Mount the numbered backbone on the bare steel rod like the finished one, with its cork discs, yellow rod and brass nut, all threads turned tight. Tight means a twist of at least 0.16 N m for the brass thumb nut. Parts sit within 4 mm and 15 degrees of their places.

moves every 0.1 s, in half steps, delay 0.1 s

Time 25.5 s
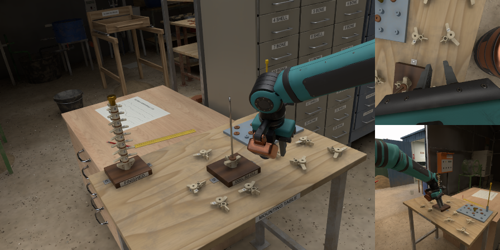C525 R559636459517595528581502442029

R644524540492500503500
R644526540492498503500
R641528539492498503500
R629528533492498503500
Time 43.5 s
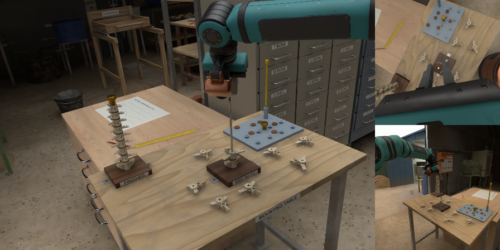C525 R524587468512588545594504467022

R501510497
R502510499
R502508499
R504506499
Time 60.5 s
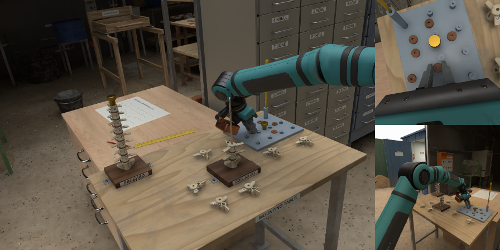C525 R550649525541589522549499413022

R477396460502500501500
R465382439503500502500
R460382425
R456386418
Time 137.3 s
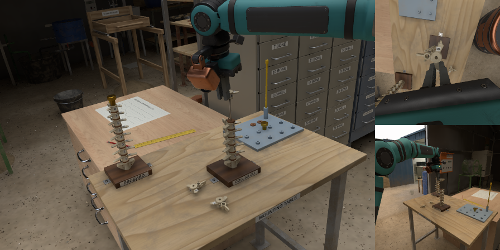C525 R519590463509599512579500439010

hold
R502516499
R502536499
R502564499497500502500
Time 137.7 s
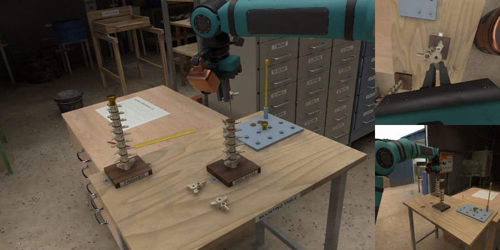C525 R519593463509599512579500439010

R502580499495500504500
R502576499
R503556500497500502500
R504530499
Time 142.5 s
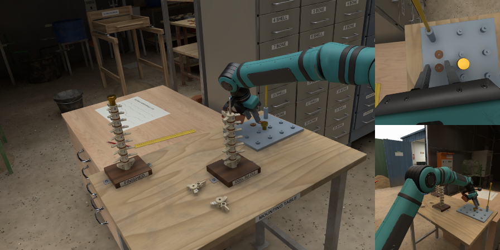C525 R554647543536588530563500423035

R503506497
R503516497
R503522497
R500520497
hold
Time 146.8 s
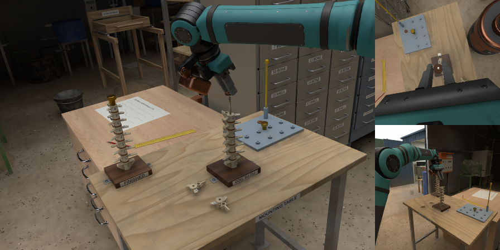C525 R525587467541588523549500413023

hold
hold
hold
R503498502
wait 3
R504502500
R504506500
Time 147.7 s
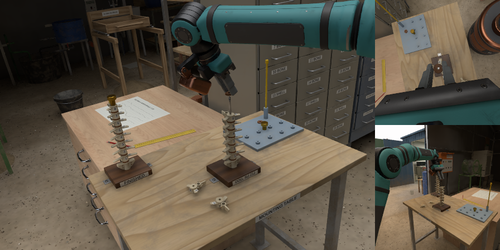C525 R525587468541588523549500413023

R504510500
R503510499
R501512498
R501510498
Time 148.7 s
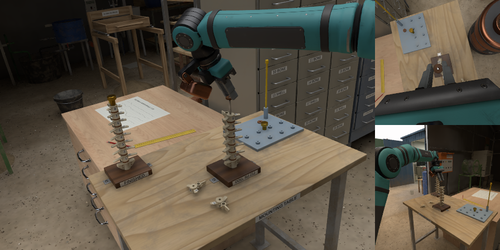C525 R525590468541588523549500413023

R503526499
R502546501
R502558501
R503552499
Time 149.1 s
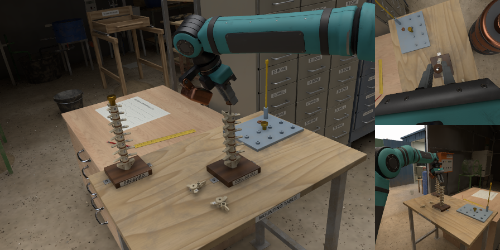C525 R525596468541588523549500413023

R503540499
R503520499499500502496
hold
hold
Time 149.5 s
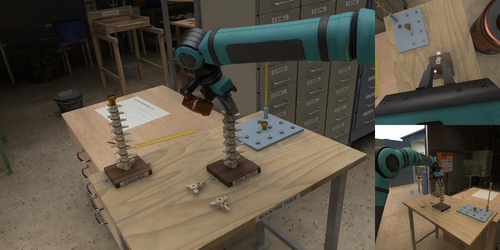C525 R525603468541588523549500413022

hold
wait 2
R501498498500500500511
hold
hold
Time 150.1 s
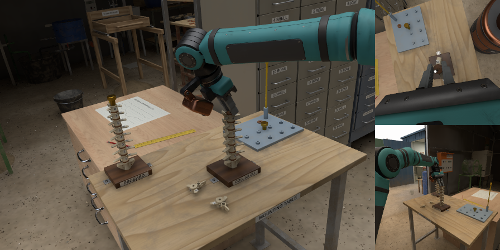C525 R525603468541588523549500413025

hold
R499488497499502502500
R491474492498504503500
R473470478496508511500
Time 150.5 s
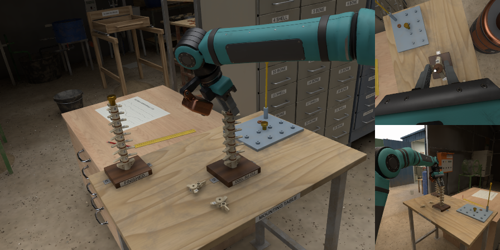C525 R525602468541589522549500413033

R452478460491516520500
R437502436488522527496
R431536418486528531500
R441570409488528532500
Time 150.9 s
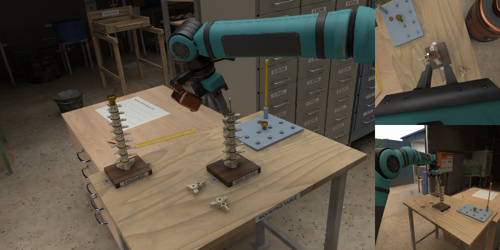C525 R516600460532594514540500408029

R456596408490526529500
R471612411490524526500
R475620412492524525500
R481620414494524523500
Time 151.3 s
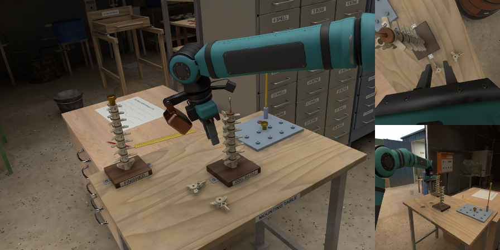C525 R507619443516599504524500403029

R483620418494524523500
R484616427496520522500
R488604441497518518500
R492584458498512514500
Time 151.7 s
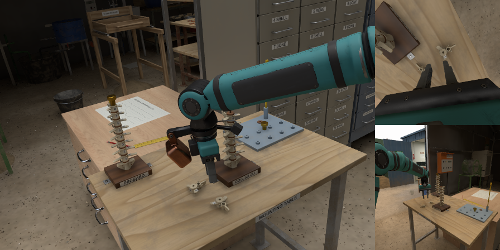C525 R504640430504600500511500401029

R495562471499508510500
R497538484
hold
hold
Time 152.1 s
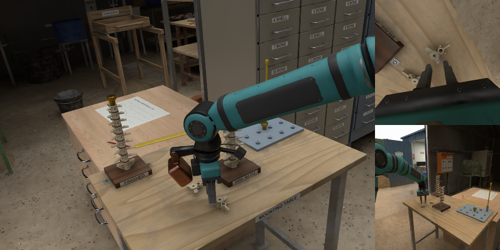C525 R503648426500600500507500400029

R502498500
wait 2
R502510500500502500500
R502522500
R502530500
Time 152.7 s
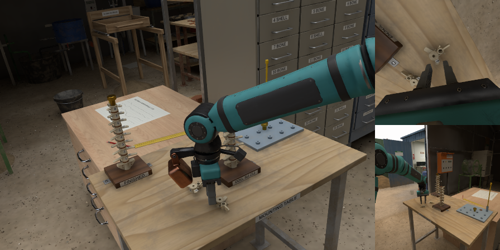C525 R503649426500600500507500400029

R502526502500502500500
R502516500
R502506500500500500471
hold
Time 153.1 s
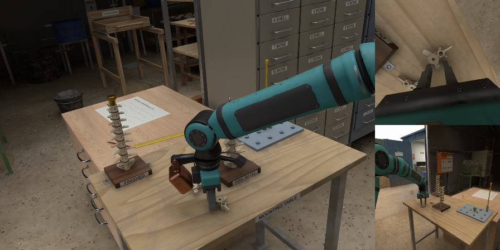C525 R503654427500600500506500400029

hold
hold
R502494500500502500500
R504476504500506502500
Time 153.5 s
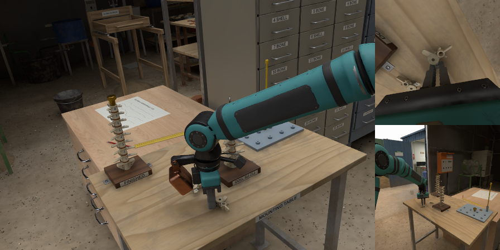C525 R503654426500600500506500400010

R505452508500514502500
R509424518500534502500
R509406528500554500500
R511392542500572502500
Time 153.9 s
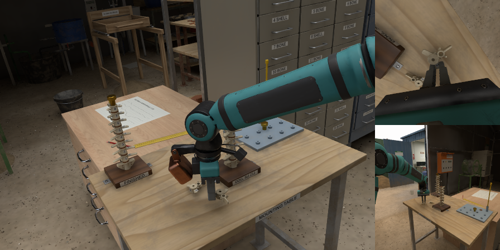C525 R504646428499600500494500400010

R512388549500584502500
R514386552502590502500
R512392551503592501500
R510400552503592501500
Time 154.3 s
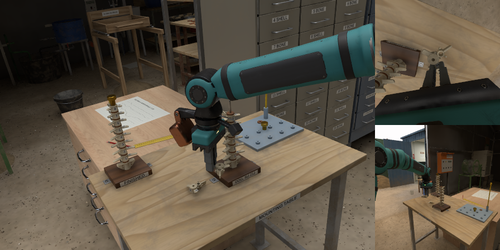C525 R505627437499600501447500415010

R511406552502592503500
R512410550501592501500
R516412548502592501500
R522416545501592498500
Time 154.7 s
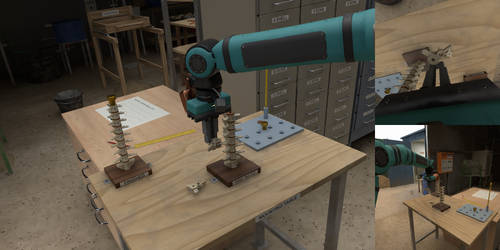C525 R507609446498600503407500463010

R530420544501592498500
R535426540500594500500
R540434538500594500500
R543444538498592500500
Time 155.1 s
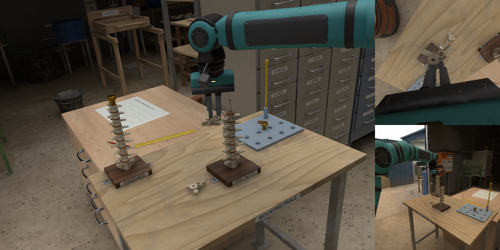C525 R512598453500600503401500511010

R545452536498592500500
R546460537498592501500
R545464538498592501500
R546470539498592501500
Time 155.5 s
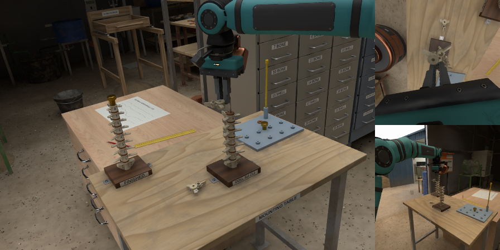C525 R519590459501600501421500562010

R545478538499590501500
R540484533499584502500
R536490530499572502500
R526496521500554500500
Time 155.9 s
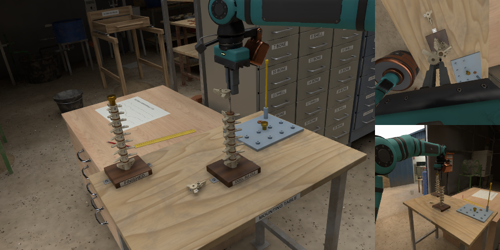C525 R526587466500600500463500593010

R518500515500538500500
R511502507
hold
R502498498500502500500
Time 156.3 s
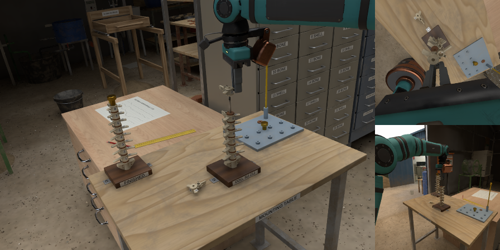C525 R529587469500600500484500599010

hold
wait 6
R500502498499500504500
R500506498499502508500
R502510498
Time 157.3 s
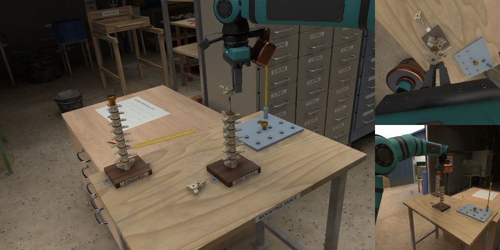C525 R529587469500600500484500599010

R504510499
R504510499
R504510499
hold
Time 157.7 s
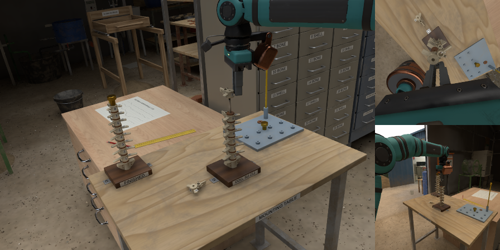C525 R529590469497600499485500599010

hold
hold
hold
R502510498
R502524498
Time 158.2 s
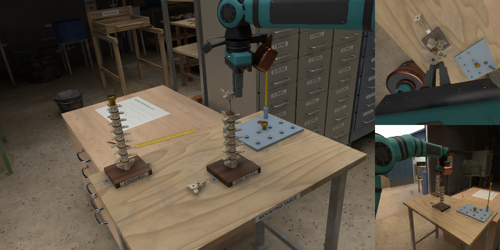C525 R529591469496600499485500599010

R502542498501500496500
R502550498501500494500
R502546498501500494500
R502534498
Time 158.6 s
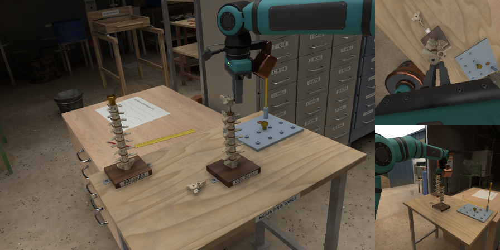C525 R529597469498600500485500599010

R502518498
R502508500500500498500
hold
hold
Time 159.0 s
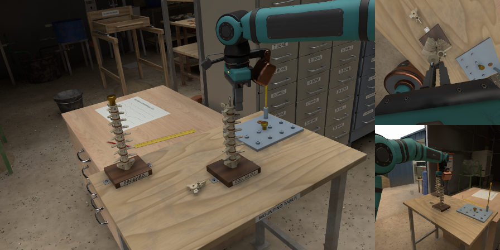C525 R529601469499600500485500599010

hold
hold
R500496498500500500516
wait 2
R502498498
hold
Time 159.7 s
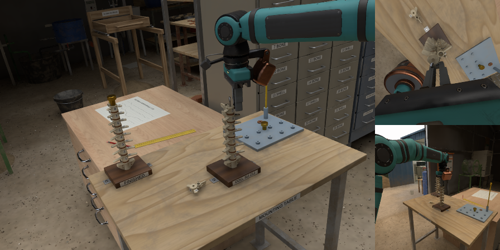C525 R529601469500600500485500599010

hold
hold
hold
R502486500502498500500
R502466500502496502500
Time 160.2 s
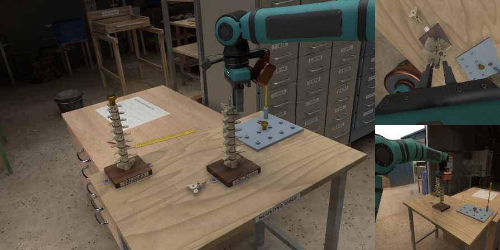C525 R529602469500600500485500599026

R511458510499486504500
R523466524499466506500
R533484542497446508500
R540498557495428511500
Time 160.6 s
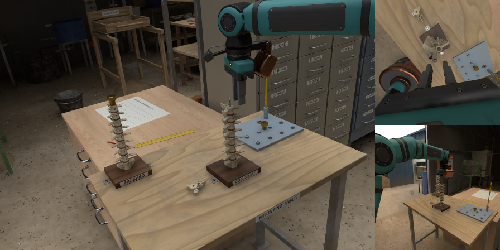C525 R531596471498600499473500596026

R543512567494418513509
R542526576491412514500
R536540582490412513500
R532552586490410510500
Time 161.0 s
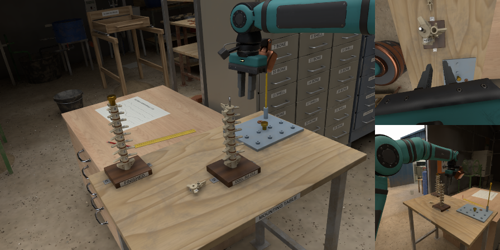C525 R538599483492599492431500573026

R529560590488410508500
R528566593487410506500
R528566594485412506500
R528558592484412503500
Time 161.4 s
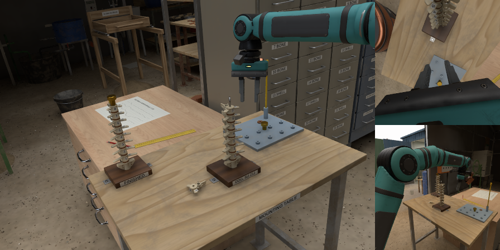C525 R544611501496598480402500521035

R532550591484412501500
R533544590484412497500
R535546588484412495500
R534552588485412493500
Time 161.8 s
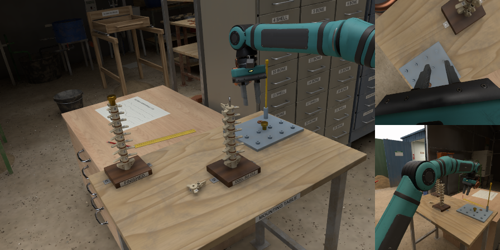C525 R549620517510595471405500468035

R535560585486410491500
R536568586489410490500
R537574582491412489500
R539576577491414489500
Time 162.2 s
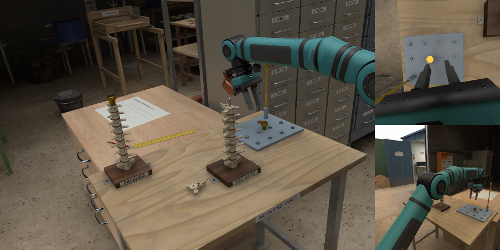C525 R554630531527593473430500429035

R539572567492420488500
R538564557495430489500
R531550540498446492500
R523536526500462494500
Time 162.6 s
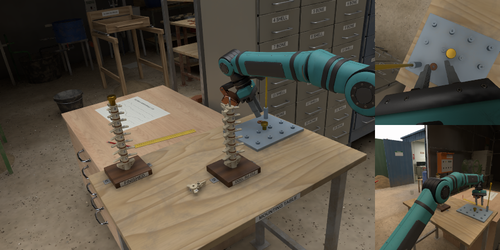C525 R561643543543589485469499405035

R515522514501478496500
hold
R502502502
hold
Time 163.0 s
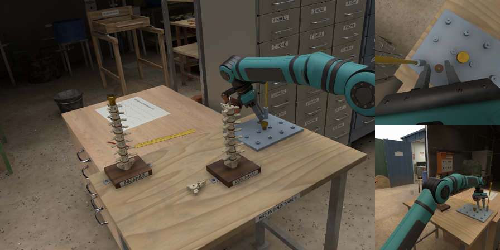C525 R563647546546588491481500402035

hold
R499506496
R499516496
R499522496
R500520498
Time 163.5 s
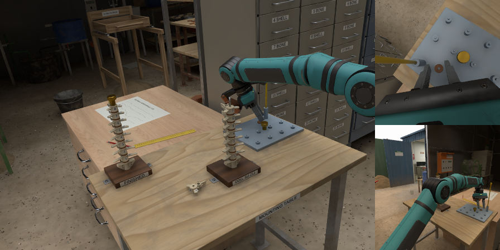C525 R563649546546588491481500402035

hold
R500502498500500500497
hold
R500498498500500500497
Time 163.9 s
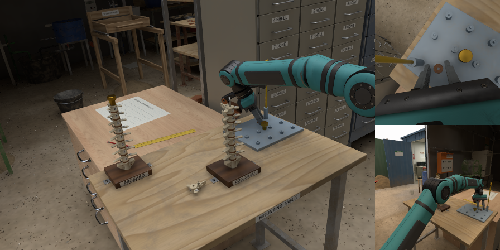C525 R563651546546588491481500402032

hold
R502496498500500502497
hold
R502496498500500500497
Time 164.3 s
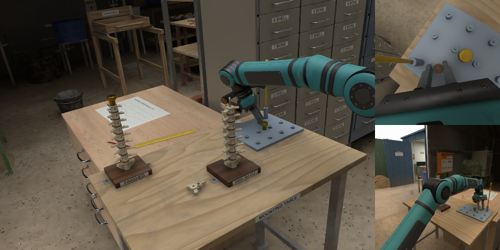C525 R563651546546588491481500402026

hold
R500498498500500500497
hold
R499492496
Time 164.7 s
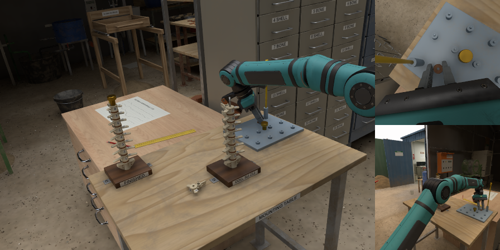C525 R563651546546588491481500402023

R497472493500498500500
R491446485500494500500
R479416465502490500500
R470396444502484502500
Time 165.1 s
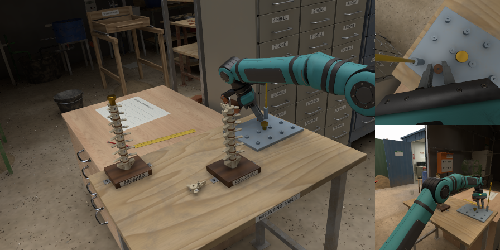C525 R562644544546588492484500401023

R461384423500480502500
R457382409500476502500
R454390400500474500500
R451396393500474500500
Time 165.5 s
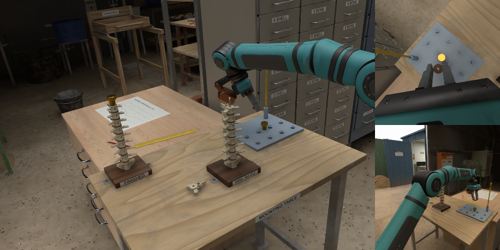C525 R556627532546589498495500400023

R447402389500474502500
R444404389500474502500
R442408385500472502500
R443414382500472500500
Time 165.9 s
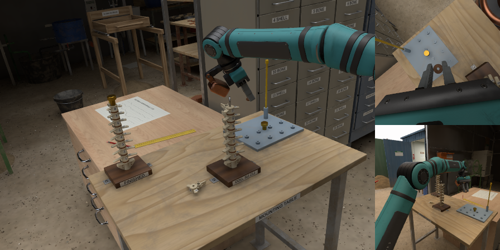C525 R546611513545589505512500401023

R444420377500470500500
R443426376500470498500
R443430374500470498500
R444436374501470498500
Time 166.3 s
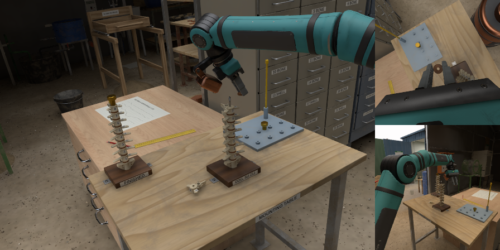C525 R536597492544589514529500404023

R449444382500470500500
R456454397500474500500
R466468422498480499500
R477482447498488499500
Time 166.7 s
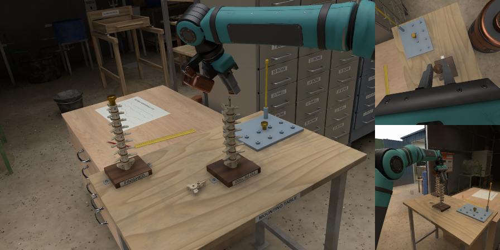C525 R527588473541588522545501411023

R488492471
R496496486500498500500
hold
hold
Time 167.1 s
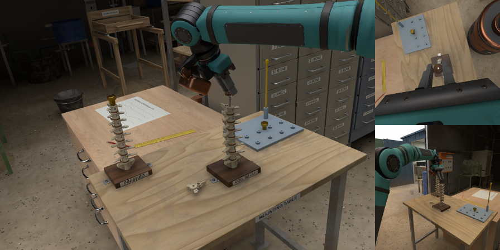C525 R525587468541588523549500413023

hold
hold
hold
R504496500
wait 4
R502502501
R503506502
